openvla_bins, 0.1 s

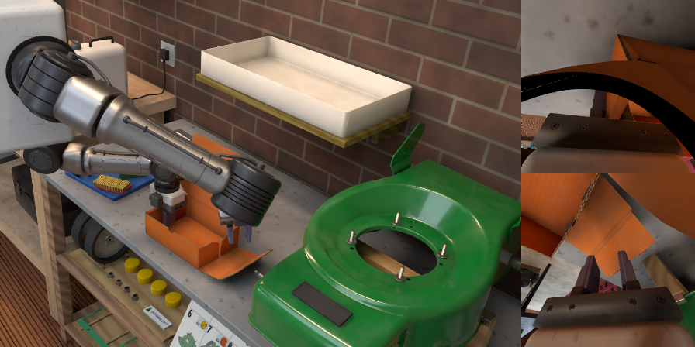R -54 154 1433, 0 88 47, 99 -8 14, 32. L -266 127 1634, -8 86 50, 74 38 -55, 9. Base. Camera 960, 8 -87 -49

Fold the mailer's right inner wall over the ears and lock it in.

138 134 121 126 158 140 87 128 128 128 128 128 128 21 128 128 128
